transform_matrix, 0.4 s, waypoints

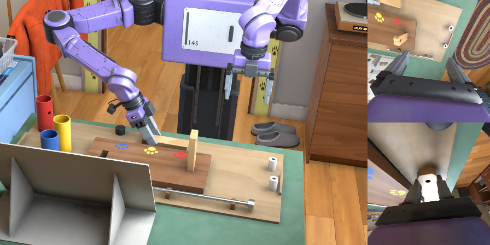R 424 -135 29, 2 50 -86, -100 4 0, 40. L 555 131 288, 0 0 -100, 0 100 0, 94. Base. Camera 1998 94 1066, -85 -7 -52, -13 99 7
right matrix: -0.038 -0.999 0.019 0.424 -0.864 0.043 0.502 -0.135 -0.502 0.002 -0.865 0.029; gripper: 0.040
left matrix: -1.000 0.000 0.000 0.555 0.000 1.000 0.000 0.131 0.000 0.000 -1.000 0.288; gripper: 0.094
base: 0.000 0.000 0.000

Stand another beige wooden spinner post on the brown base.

right matrix: -0.038 -0.999 0.021 0.424 -0.864 0.043 0.502 -0.135 -0.502 0.001 -0.865 0.056; gripper: 0.029
left matrix: -1.000 0.000 0.000 0.555 0.000 1.000 0.000 0.130 0.000 0.000 -1.000 0.288
